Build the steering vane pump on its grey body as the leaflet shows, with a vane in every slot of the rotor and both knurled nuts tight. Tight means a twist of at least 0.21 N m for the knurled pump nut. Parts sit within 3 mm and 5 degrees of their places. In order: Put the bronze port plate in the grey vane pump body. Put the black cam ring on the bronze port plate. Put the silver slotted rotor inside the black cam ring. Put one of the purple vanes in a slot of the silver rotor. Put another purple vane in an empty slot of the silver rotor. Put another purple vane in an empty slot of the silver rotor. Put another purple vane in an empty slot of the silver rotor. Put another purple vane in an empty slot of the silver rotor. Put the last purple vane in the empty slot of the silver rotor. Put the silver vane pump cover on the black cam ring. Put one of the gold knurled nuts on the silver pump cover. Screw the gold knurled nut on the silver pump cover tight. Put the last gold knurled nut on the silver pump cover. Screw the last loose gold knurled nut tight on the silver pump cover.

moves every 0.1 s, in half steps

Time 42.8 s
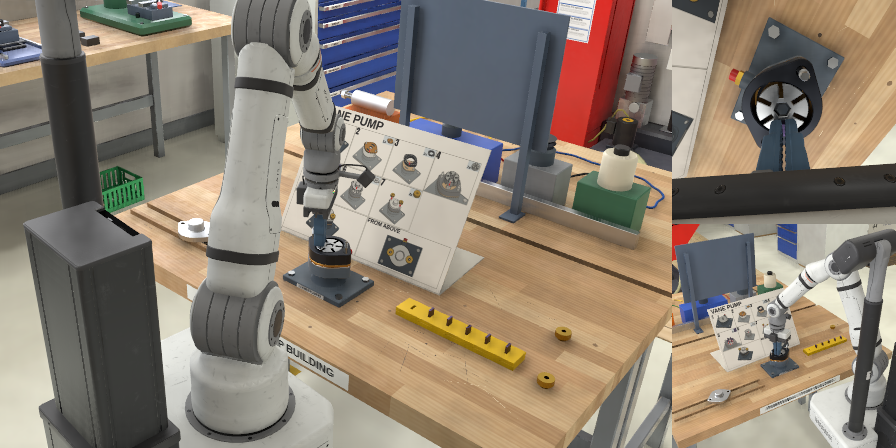C528 R494686574500600500484500401003e477564507

hold
hold
hold
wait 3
R501476498
R503450497
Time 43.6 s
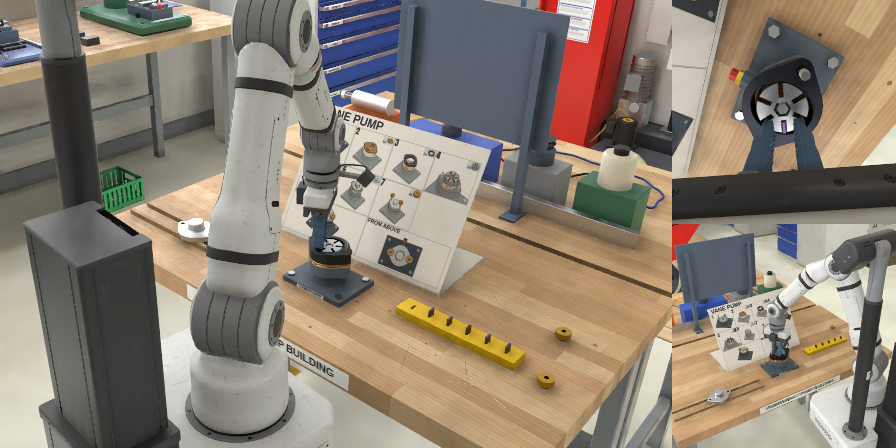C528 R494686574500600500484500401019e477563506

R513422491500490500500
R529414480500478500500
R555428468500466500500
R575456453500460500500
R587488445498454499500
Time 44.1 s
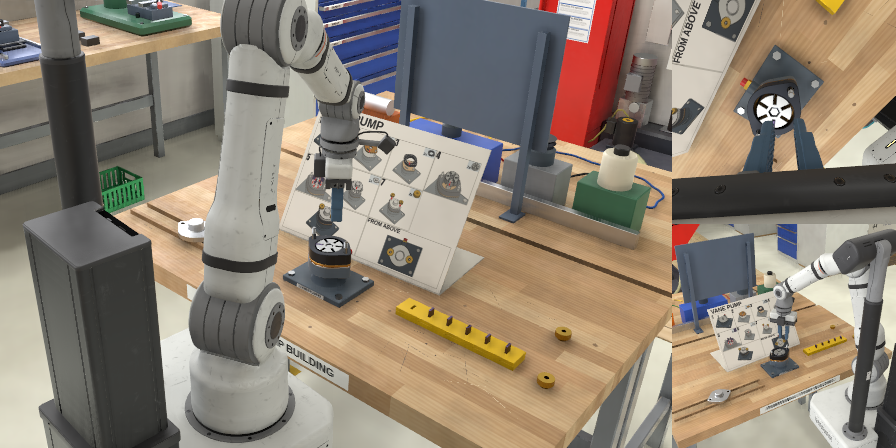C528 R504667568500600501505501400019e476559493

R592512444498450499500
R593532442498446499500
R590544443498444499500
R587550445499446497500
R583558448501448498500
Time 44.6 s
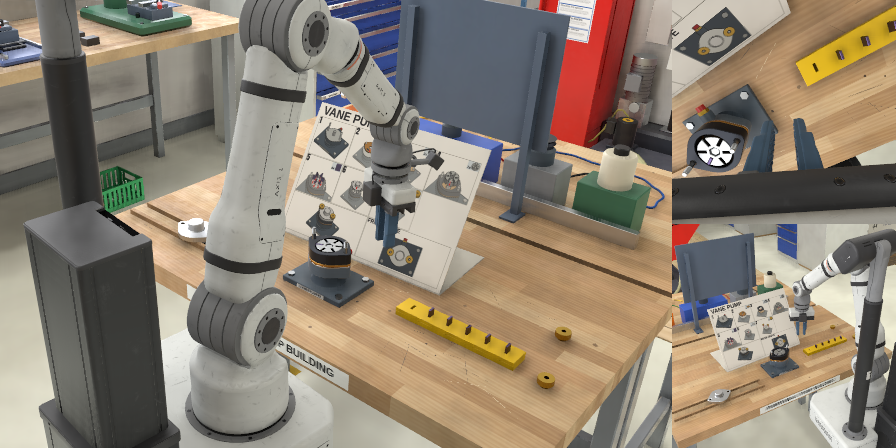C528 R527674554499600500548500412019e483560492

R580564451501450498500
R577570452499454497500
R568574457499464497500
R556574464498474499500
R538564476498486499500
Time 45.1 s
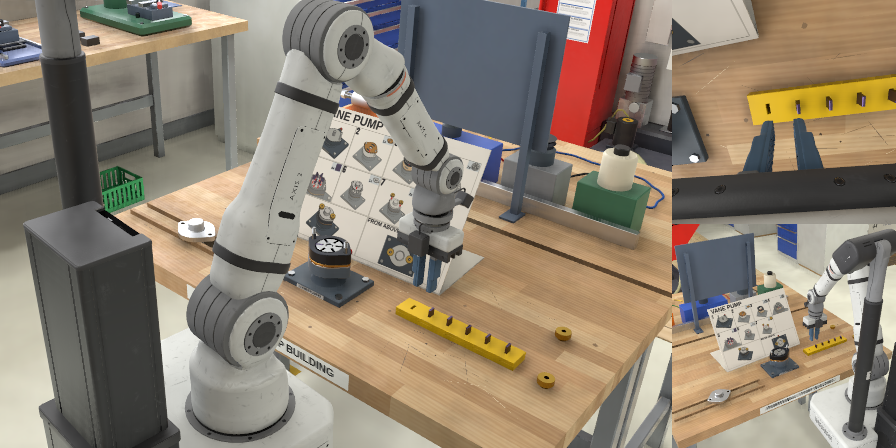C528 R545691543499600500576501434019e498565498

R521550488
R506538496
R501530498
R500518500
hold
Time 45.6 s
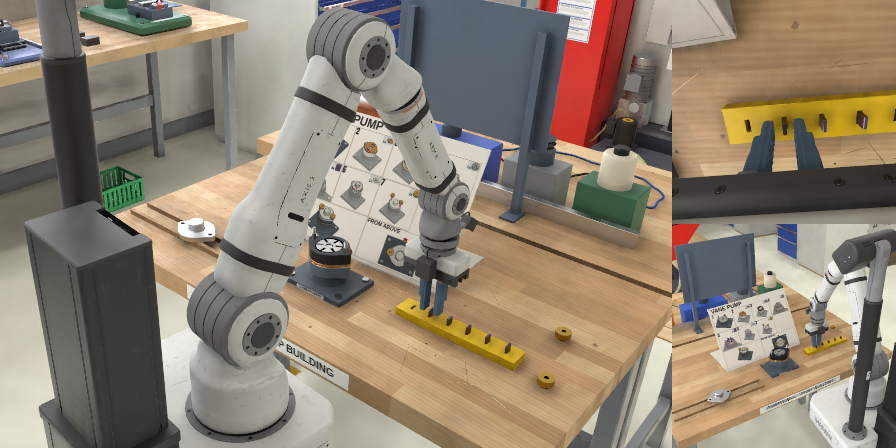C528 R548701541500600499577500436019e504569502

hold
hold
R500500500500500500481
hold
hold
hold
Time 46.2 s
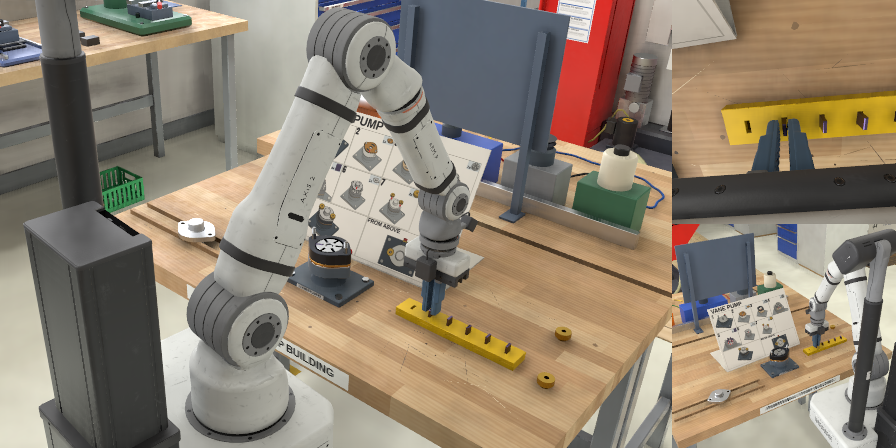C528 R548701541500600499577500436009e504569502

hold
hold
R497486501
R495466502
R485440509
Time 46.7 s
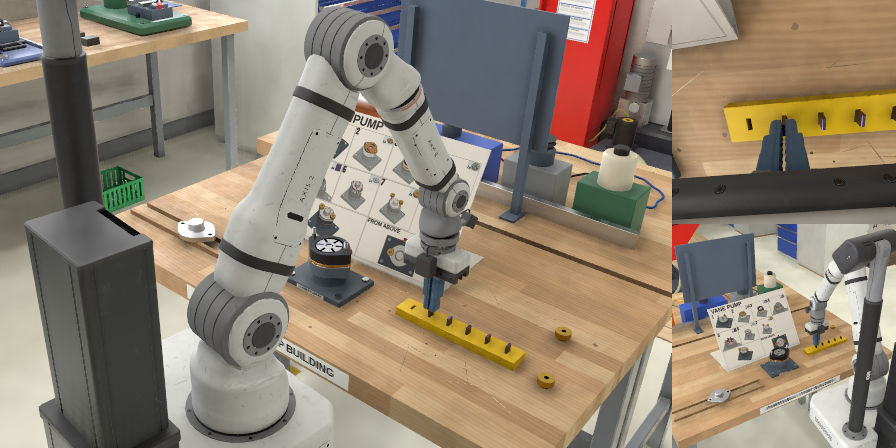C528 R547698542500600499577500436003e502568501

R470422517
R456414524
R445416529
R437422532
R432428537
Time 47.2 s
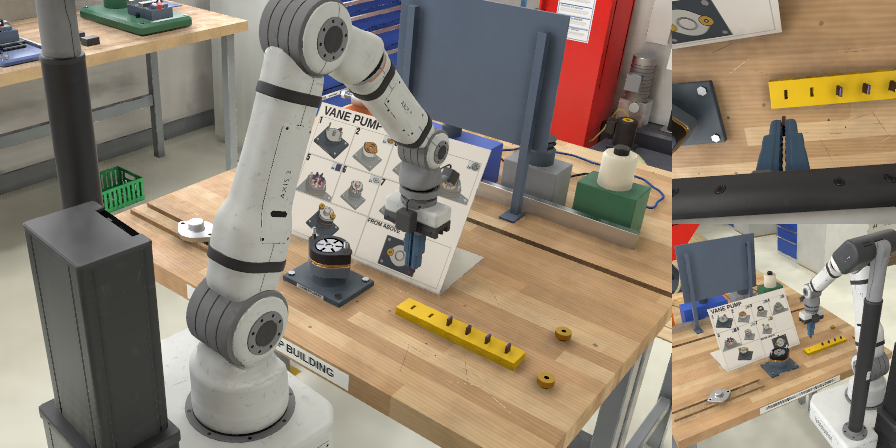C528 R536678548500600499577499436003e487561493

R426434541502498501500
R423440543
R417448545
R414458548
R411474549
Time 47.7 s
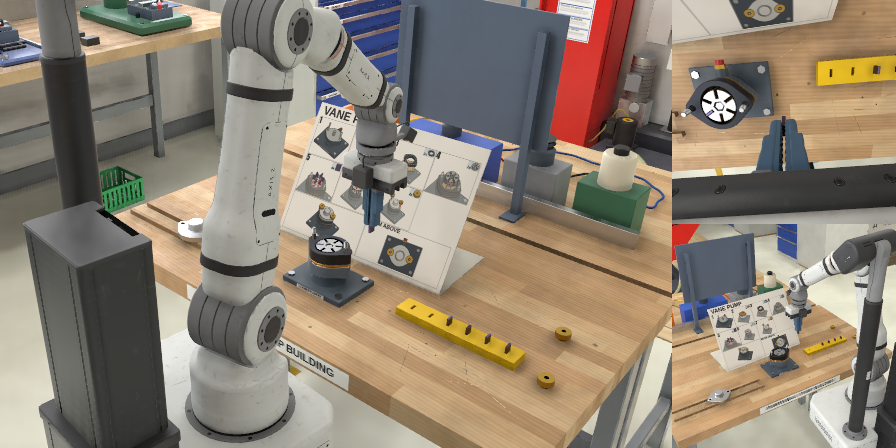C528 R516664558501600500577499437003e477558487

R410492551
R418520548
R431550539
R452570526
R474572514
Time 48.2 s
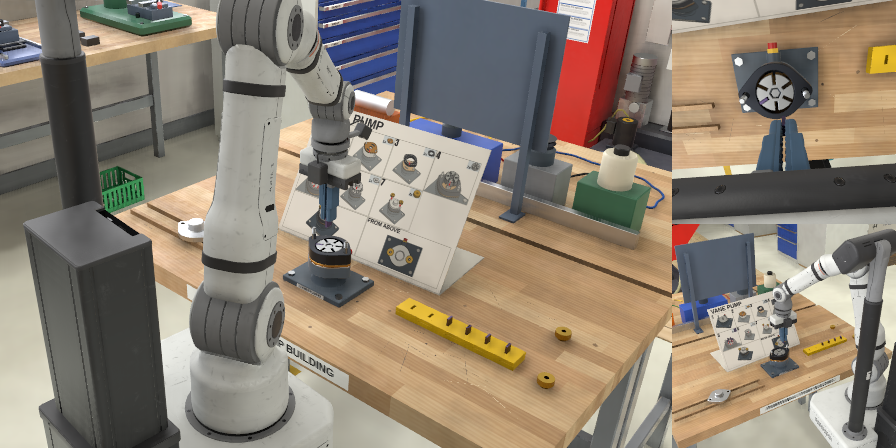C528 R498668568501600500577499437003e475559494

R490560507
R497544501
R500524500
R500510500
hold
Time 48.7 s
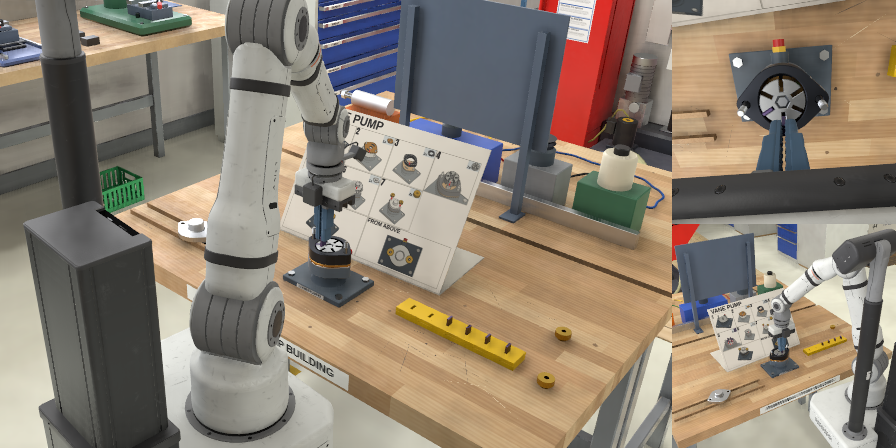C528 R496680570500600500577500437003e476561500

hold
R500500500
R500504500
R500508500
R500510500
R500510500
